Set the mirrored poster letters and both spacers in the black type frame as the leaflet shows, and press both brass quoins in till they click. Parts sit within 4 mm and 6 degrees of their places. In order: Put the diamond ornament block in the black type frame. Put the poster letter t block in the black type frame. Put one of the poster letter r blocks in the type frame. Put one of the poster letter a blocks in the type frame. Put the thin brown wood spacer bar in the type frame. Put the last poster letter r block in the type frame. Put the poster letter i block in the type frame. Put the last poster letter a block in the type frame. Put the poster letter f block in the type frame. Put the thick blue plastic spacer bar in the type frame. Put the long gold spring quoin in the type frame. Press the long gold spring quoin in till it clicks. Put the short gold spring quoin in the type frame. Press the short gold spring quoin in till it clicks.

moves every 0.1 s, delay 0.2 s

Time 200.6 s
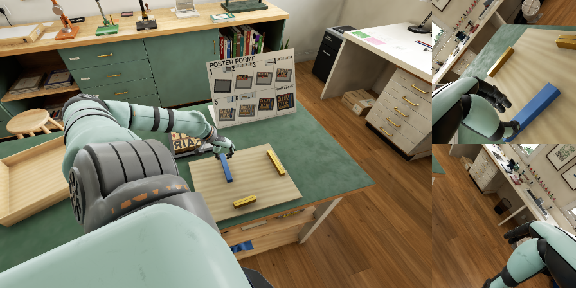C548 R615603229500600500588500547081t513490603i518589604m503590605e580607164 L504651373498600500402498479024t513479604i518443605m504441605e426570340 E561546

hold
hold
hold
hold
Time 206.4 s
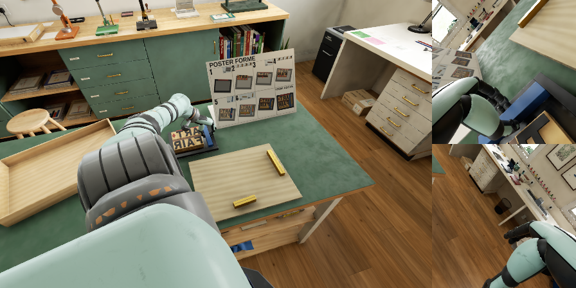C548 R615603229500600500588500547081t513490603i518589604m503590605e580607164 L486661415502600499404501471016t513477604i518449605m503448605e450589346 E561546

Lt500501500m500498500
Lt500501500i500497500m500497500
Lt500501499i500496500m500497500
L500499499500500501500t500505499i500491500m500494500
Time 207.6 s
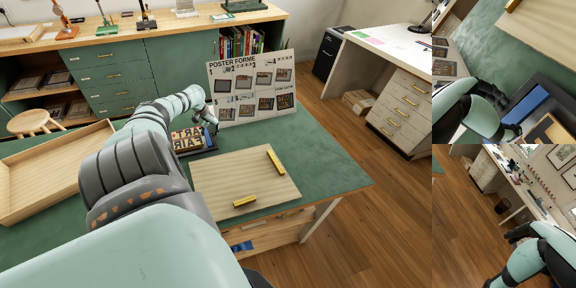C547 R615603229500600500588500547081t513490603i518589604m503590605e580608164 L486659415471595492408470475034t512483605i518436605m503438606e456583352 E561546

L489501496499500503500i500502500m500501500
L493499497i500503500
L498495498i500504500
L501491498501500498500
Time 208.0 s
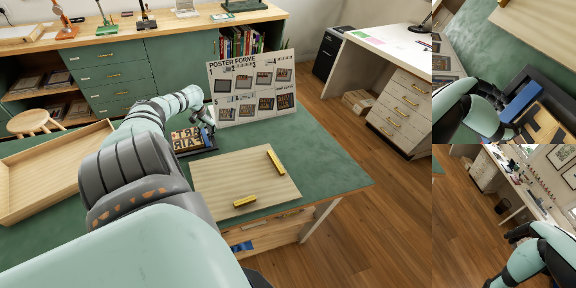C548 R615602228500600500588500547081t513490603i518589604m503590605e580607164 L482660413466594491410465475032t513482605i518435605m503439605e454582351 E561546

L501485498502500492500
L499481499503500487500
L498487499503500490500e484494496
hold
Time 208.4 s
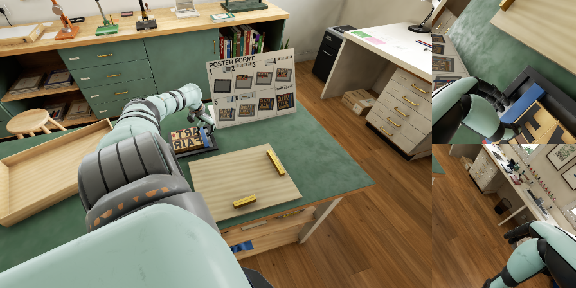C548 R615603228500600500588500547081t513490603i518589604m503590605e580607163 L481657413470595492408469475030t513482605i518439605m503439606e449580350 E561546

L500498499
hold
hold
hold
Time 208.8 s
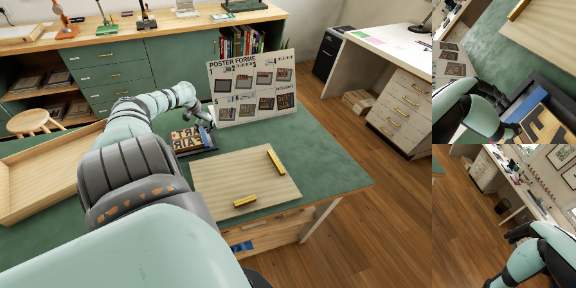C548 R615602228500600500588500547081t513490603i518589604m503590605e581607164 L482654413479598495406478474030t513482605i518439605m503439606e446578349 E561546

L507492494500500499500t500497500i500502500m500501500
L517487489t501493499i500504499m500503499
L530490482501500497500t500498500i500501500m500501500
L542496476501500496500i500501500m500501500
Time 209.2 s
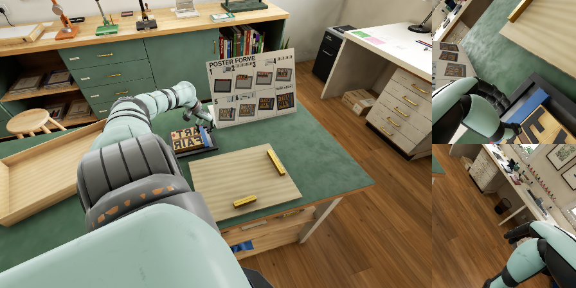C548 R615602228500600500588500547081t513490603i518589604m503590605e580607163 L483653412479598494406479474029t513481605i518440605m503440606e444578349 E561546

L547498474501500496500
L548498474501500495500
L548498474501500495500
L548497473501501495500
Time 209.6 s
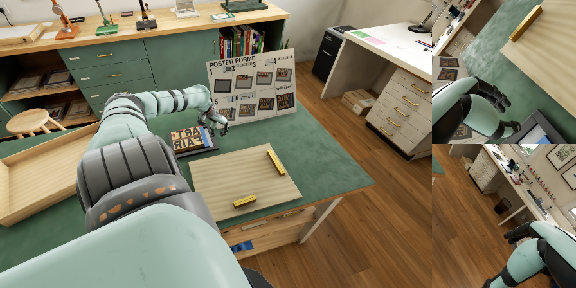C548 R615602228500600500588500547081t513490603i518589604m503590605e580607164 L500651403483599496405483474025t513479605i518442605m503441605e443575349 E561546

L547497473501501495500
L547498473501500496500
L548498473501500496500
L547498474501500495500
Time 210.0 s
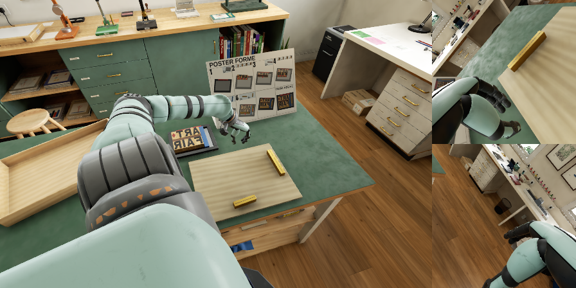C548 R615602228500600500588500547081t513490603i518589604m503590605e580607163 L522651392490599498404490474025t513479605i518442605m503442605e447578350 E561546

L545498475501500495500
L542498477501500496500
L534498481501500497500
L525498485501500497500
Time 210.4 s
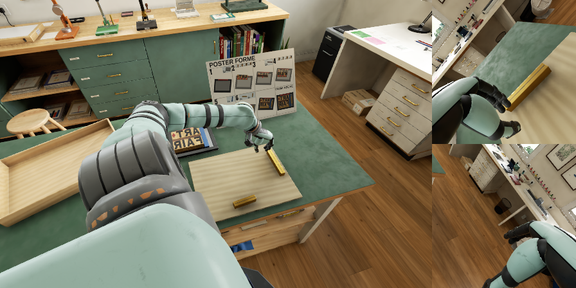C548 R615602228500600500588500547081t513490603i518589604m503590605e580607164 L543651381496600499404496474025t513479605i518442605m503442605e457584351 E561546

L513498491
hold
hold
hold
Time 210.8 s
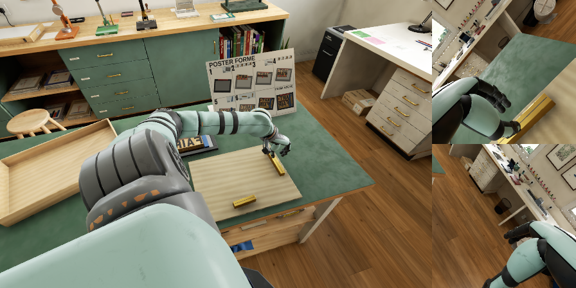C548 R614602228500600500588500547081t513490603i518589604m503590605e580607164 L554651375500600500403500474025t513479605i518442605m503442605e463588350 E561546

hold
hold
hold
L499499499
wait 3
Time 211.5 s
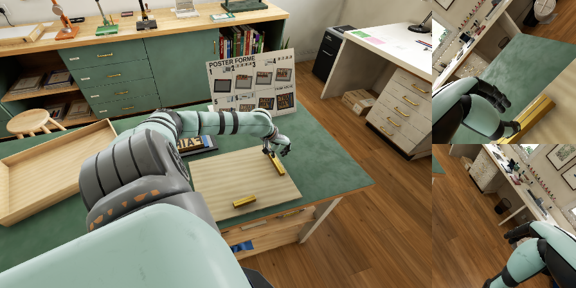C548 R615602228500600500588500547081t513490603i518589604m503590605e580607164 L554651375500600500403500474025t513479605i518442605m503442605e463589350 E561546

L500505499
L500513499
L500516499
L500515499
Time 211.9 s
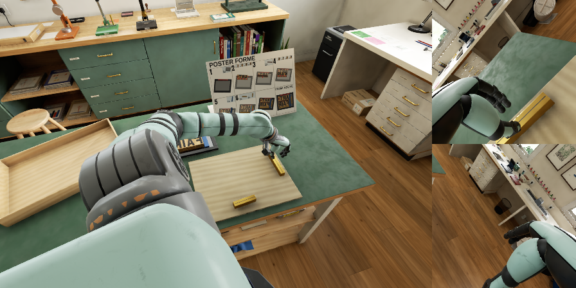C548 R615602228500600500588500547081t513490603i518589604m503590605e580607164 L554653375500600500403500474025t513479605i518442605m503442605e464589350 E561546

L499511499
L499506499
L499503499
hold
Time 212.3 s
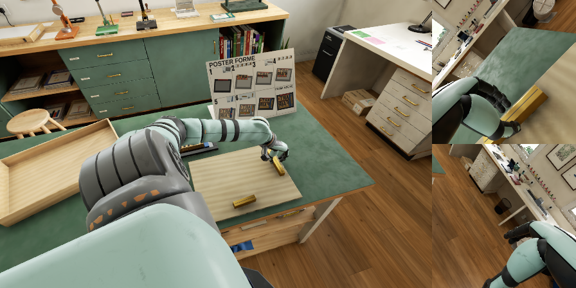C548 R615602228500600500588500547081t513490603i518589604m503590605e580607164 L554660375500600500403500474025t513479605i518442605m503442605e465593348 E561546

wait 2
Lt500494500i500504500m500505500
L500499499
Li500504500m500505500
Lt500500499i500505500m500505500
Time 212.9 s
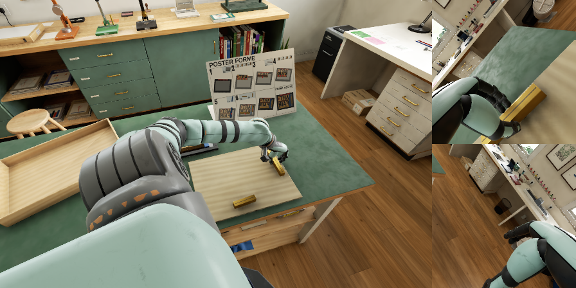C548 R615602228500600500588500547081t513490603i518589604m503590605e580607164 L554660375500600500403500474022t513478605i518443605m503443605e466593347 E561546

Lm500505500
Li500505500m500501500
Lt501493499i500502499m500501499
L499497499t501487497i500504498m500502498
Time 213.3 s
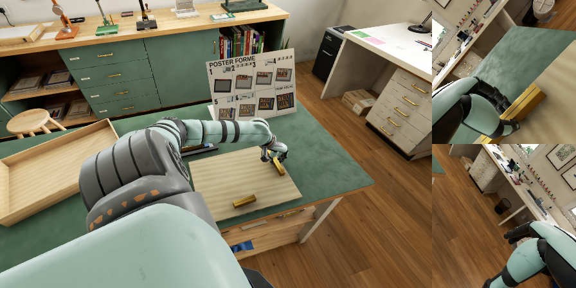C548 R615602228500600500588500547081t513490603i518589604m503590605e580607164 L554660375500600500403500474016t513477605i518448605m503448606e466593347 E561546

L499489499t501483496i500506497m500504498
L497481499t501485496i499508497
L487476502500494500500t501487496m500505498
L474475505501486500500
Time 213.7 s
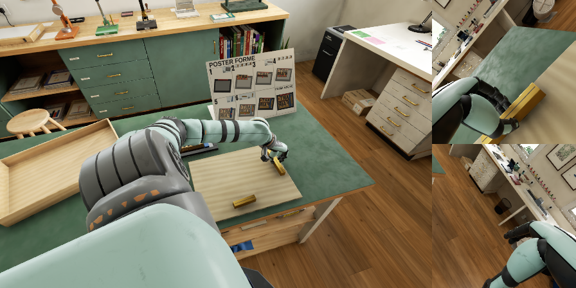C548 R614602228500600500588500547081t513490603i518589604m503590605e580607163 L554659375500600500403500474013t513474604i518448605m503448605e465593348 E561546

L458484508501478501500
L446493510501472501500
L441497512501469500500e458501481
L440499513501469500500
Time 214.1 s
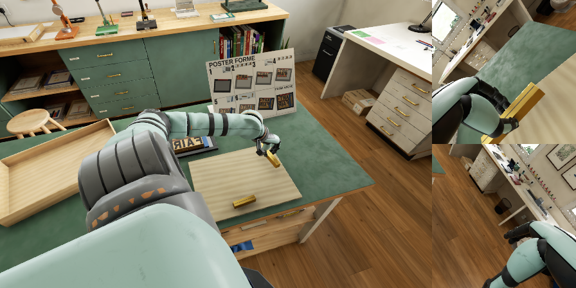C548 R614602228500600500588500547081t513490603i518589604m503590605e580607163 L543651377499600501411500455013t513474604i517448605m503448605e453587348 E561546

L440499513501469501500
L441499512501468502500
L441499512501468502500
L440499512501468502500
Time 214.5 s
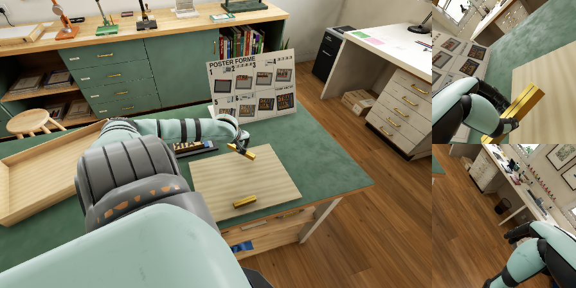C548 R615603228500600500588500547081t513490603i518589604m503590605e580608164 L518651384499600501441500420013t513474604i517448605m503448605e436587340 E561546

L440499513501468502500
L440499512500469502500
L442499511500470502500
L448500510500472502500
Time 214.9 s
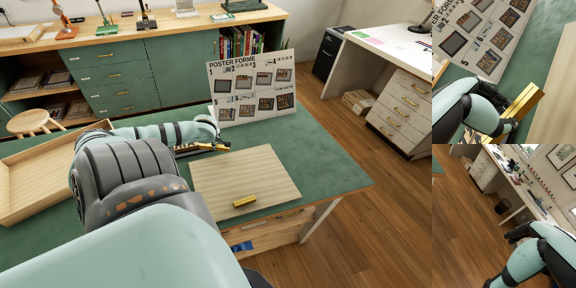C548 R615603229500600500588500547081t513490603i518589604m503590605e580608164 L491651390497600501485500401013t513474604i517448605m503448605e426588331 E561546

L465505507500481502500e497504494
L482509503500490501500e501504498
L493507500
Lt500488496
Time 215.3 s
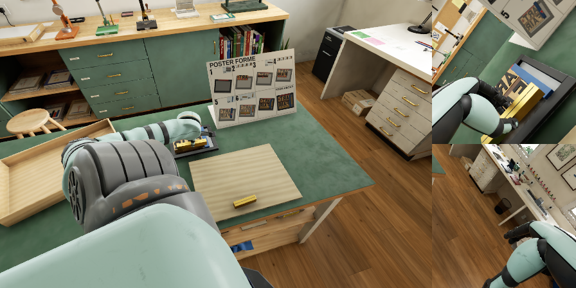C548 R615602229500600500588500547081t513490603i518589604m503590605e581608164 L470652395495600499523500403013t513474604i517448605m503448605e422589326 E561546

L500498499500500501500
hold
hold
L500498498
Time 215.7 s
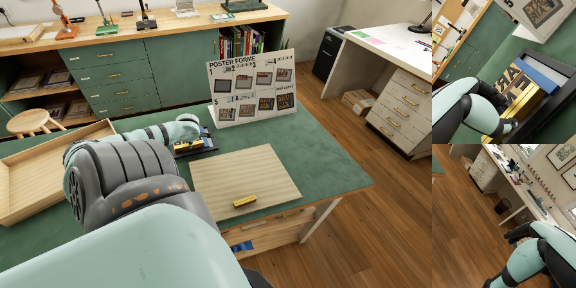C548 R615603228500600500588500547081t513490603i518589604m503590605e580608164 L469654395495600498527500404013t513474604i517448605m503448605e422590325 E561546

hold
hold
L501497498
hold
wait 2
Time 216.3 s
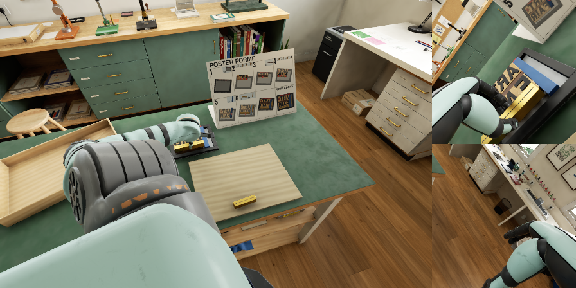C548 R615603228500600500588500547081t513490603i518589604m503590605e580608164 L469654395495600498527500404013t512474604i517448605m503448605e422590325 E561546

L498502499501503499500
L496506500502506499500
L496506501501504499500
L498505502
L499502502
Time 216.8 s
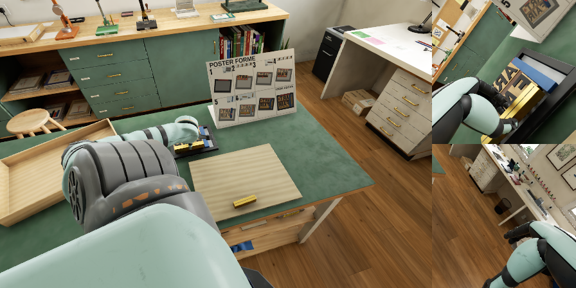C548 R615603228500600500588500547081t513490603i518589604m503590605e580608164 L468656395495600500522501403013t512474604i517448605m503448605e421590324 E561546

L500499501
hold
hold
hold
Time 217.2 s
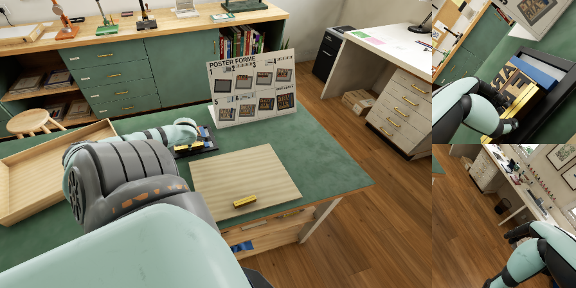C548 R615602228500600500588500547081t513490603i518589604m503590605e580608164 L468658396496600500521501402013t512474604i517448605m503448605e422590325 E561546

hold
L499497500
hold
hold
L500498500t499488497
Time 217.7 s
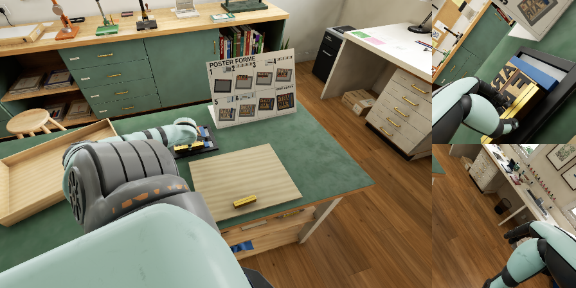C548 R615603229500600500588500547081t513490603i518589604m503590605e580608164 L467658396496600500521501402013t513474604i517448605m503448605e422590325 E561546

L500499500t500495499i500503499m500502499
Lt501500500i500499500m500499500
Lt500501500i500498500m500498500
Li500498500m500498500
Lt500501499i500497500m500497500
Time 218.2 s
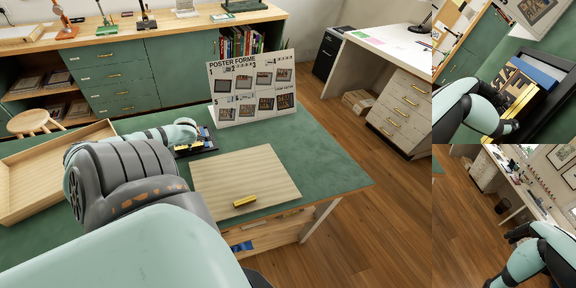C548 R615603229500600500588500547081t513490603i518589604m503590605e580608164 L468658397496600500521501402015t513476605i517448605m503448605e422590325 E561546

Lt500503499i500496500m500497500
L500498498t500502500
L500495496500499499500i500497500
L501492494i500499500m500498500
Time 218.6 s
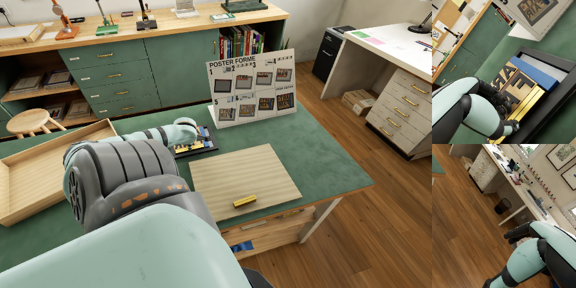C548 R615603229500600500588500547081t513490603i518589604m503590605e580608164 L468658397496600500521501402019t513477604i517445605m503445605e422590325 E561546

L504493490500497498500
L506496486500496497500
L503497490500497498500i501500500
L501498496
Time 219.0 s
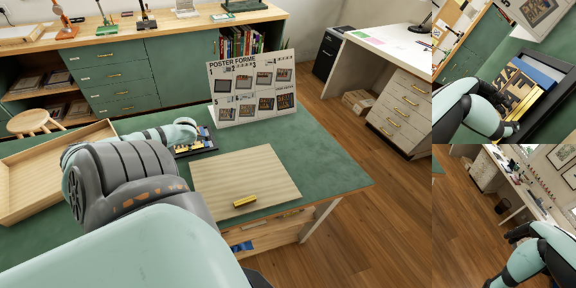C548 R615603229500600500588500547081t513490603i518589604m503590605e580608164 L468656394498600500524500403023t513479604i517443605m503443605e421590323 E561546

hold
hold
L500502499
L500506499
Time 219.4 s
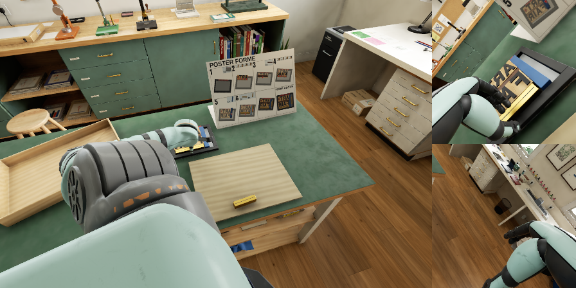C548 R615603229500600500588500547081t513490603i518589604m503590605e580608164 L469656392500600500526500404023t513479604i518443605m503443605e421592322 E561546

L500507499
L500508498
L500508498
L500511498i500499501
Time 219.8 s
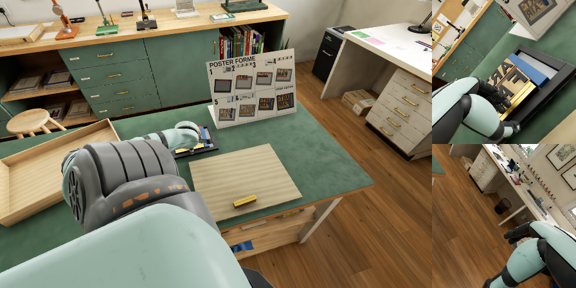C548 R615603229500600500588500547081t513490603i518589604m503590605e580608164 L469659392500600500526500404023t513479604i518443605m503443605e422593322 E561546

L500513499m501500501
L499514499
Li500499502
L499513499m501499502
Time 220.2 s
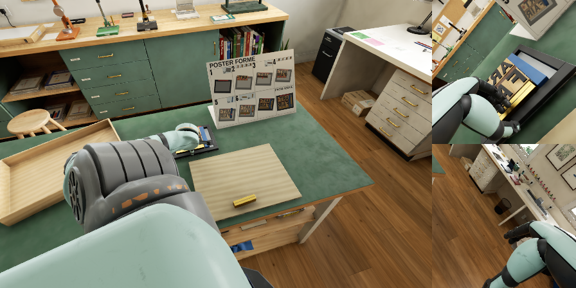C547 R615603229500600500588500547081t513490603i518589604m503590605e580608165 L470659393500600502526502404023t513479604i518443604m503443604e422594323 E561546

L500509499i500498502
L499503499e498496502
L499496500m500499501e496492503
L499489501
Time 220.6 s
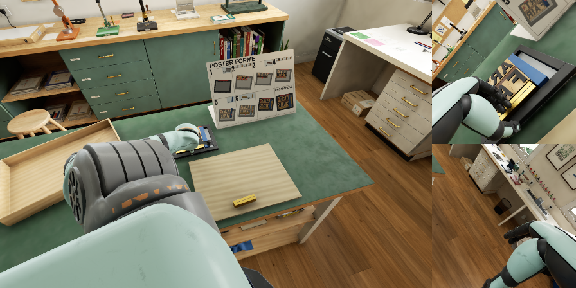C547 R615603229500600500588500547081t513490603i518589604m503590605e580608165 L469659393500600503527503404023t513479604i518443605m504443605e422594323 E561546

L500489500
L500494498i500501499m500501499
L500496498
hold
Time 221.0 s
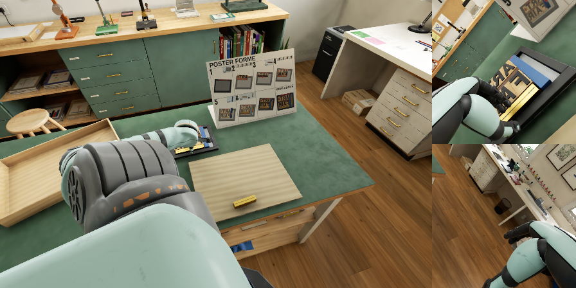C548 R615603228500600500588500547081t513490603i518589604m503590605e580608163 L469657392500600500527500404024t513479604i518442606m504442606e421591322 E561546

L500497499500501500500t500502500i500498500m500498500
L502490497500502500500t500508500i500492500m500492500
L506483492500505500500t500513500i500487500m500487500
L517485479500515500500t500517500i500484500m500484500
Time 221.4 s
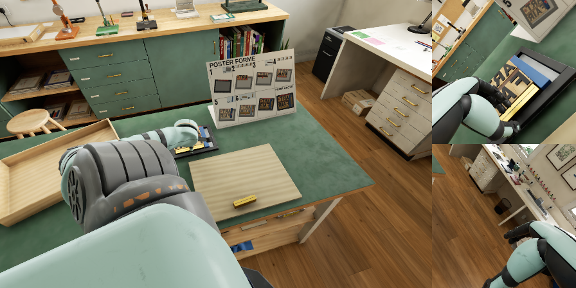C547 R615603229500600500588500547081t513490603i518589604m503590605e580608164 L469656392500600500526500403024t513479604i518442605m504442605e421591322 E561546

L529492466500524500500t500518500i500483500m500483500
L534496460500528500500t500518499i500483499m500482500e491489498
L535498459500530499500t500514499i500487499m500486500e493488501
L535499459500530499500e496489504
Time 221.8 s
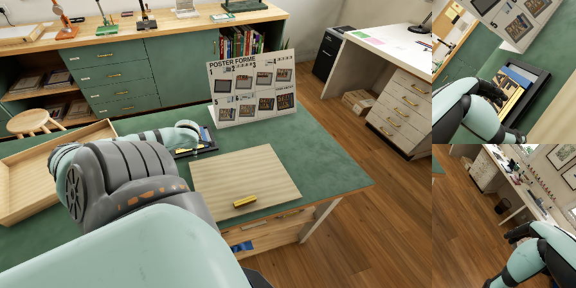C548 R615603229500600500588500547081t513490603i518589604m503590605e580608164 L477651383499600500505500400059t512496605i518424606m504425606e417587321 E561546

L536499459499530500500
L536500459499531500500
L536499459499531499500
L535499459499530499500
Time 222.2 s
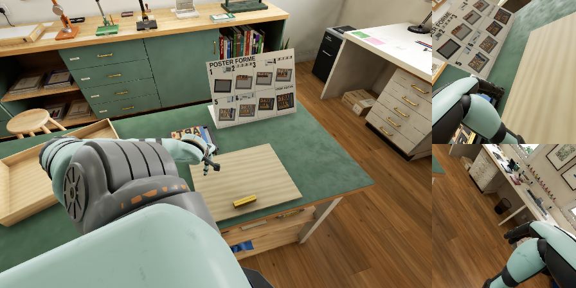C548 R615602229500600500588500547081t513490603i518589604m503590605e580607164 L492651365499600501461500408080t512510603i518411604m504411606e416583323 E561546

L535499459499530499500
L534498460499529500500
L532498463499527500500
L526499470499522499500
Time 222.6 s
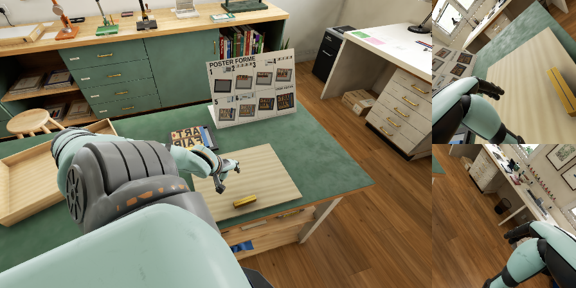C548 R615602229500600500588500547081t513490603i518589604m503590605e580607164 L506651350500600501428500431080t512510603i518411604m504411606e420582329 E561546

L519498478499517499500e516498516
L510498488499510500500
L503498496
hold
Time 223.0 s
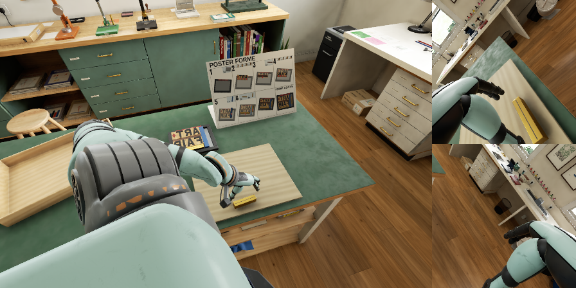C548 R615602229500600500588500547081t513490603i518589604m503590605e580607164 L519651334500600501407500464080t512510603i518411604m504411606e428583336 E561546

hold
L500506499i500499500
L501513499
L501516499
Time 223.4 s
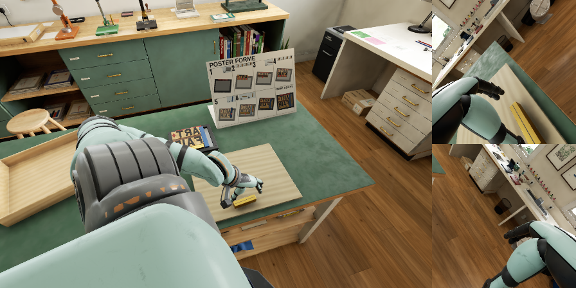C548 R615602229500600500588500547081t513490603i518589604m503590605e580607164 L520651334500600500406500467080t512510603i518411604m504411606e429582337 E561546

L500516499
L500512499
L499508499
hold
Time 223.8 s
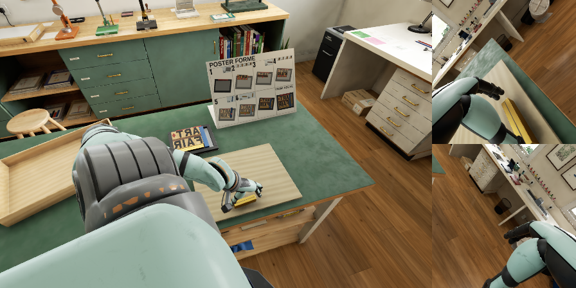C548 R615602229500600500588500547081t513490603i518589604m503590605e580607164 L520658334500600500406500467080t512510603i518411604m504411606e430587335 E561546

hold
hold
L500499499t500491501i500505501m500504500
hold
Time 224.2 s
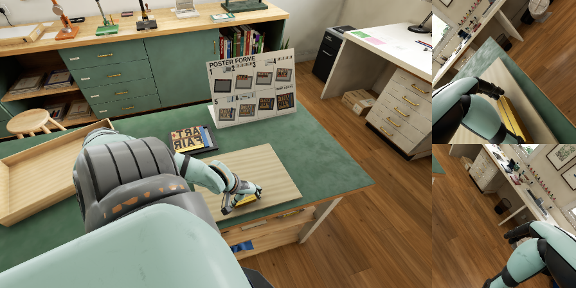C548 R615602229500600500588500547081t513490603i518589604m503590605e580607164 L520660333500600500406500467080t512510603i518411604m504411606e430589334 E561546

Lt500497501i500504501m500504500
Li500498500m500504500
Lm500504500
Lm500504500
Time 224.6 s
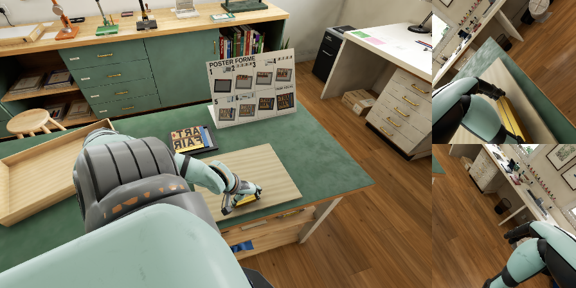C548 R615602229500600500588500547081t513490603i518589604m503590605e580607164 L520660333500600500406500467080t512508604i518416606m504415606e430589334 E561546

Lt500495501i500499500m499500500
Lt501490502i500504501m500501500
L499491499t501485503i499508502m500504500
L499481501t500485502i499508502m500506500
L495476511500494500500i500509502
L490476524500487500500
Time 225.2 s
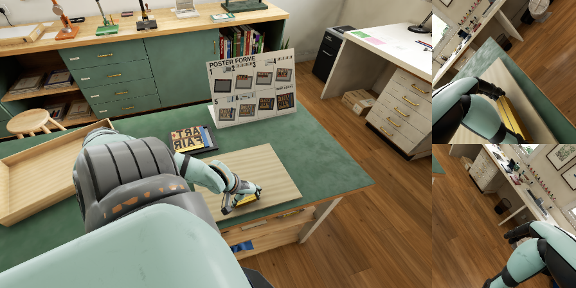C548 R615602229500600500588500547081t513490603i518589604m503590605e580607164 L520659333500600500406500467077t513505605i518415606m504416605e430588334 E561546

L484485539501480500500
L480494550501473500500
L477498555500470500500
L477498556501470500500e497502496
